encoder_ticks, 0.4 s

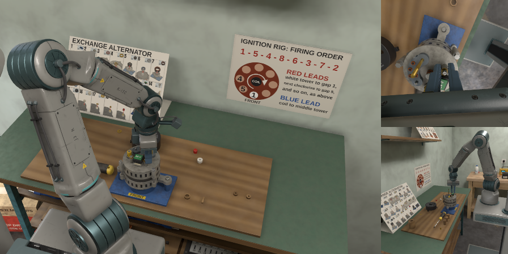R joints -65 24 -75 135 34 44 32, 392 -1 181, 0 0 -100, -92 -40 0, 12. Torso joints 590. Base. Camera -416 -314 1087, 73 17 -67, 26 -96 4
1303,2316,1191,3582,2433,2549,2413,12,590,0,0,2048

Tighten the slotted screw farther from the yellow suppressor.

1252,2410,1095,3593,2544,2611,2743,0,590,0,0,2048
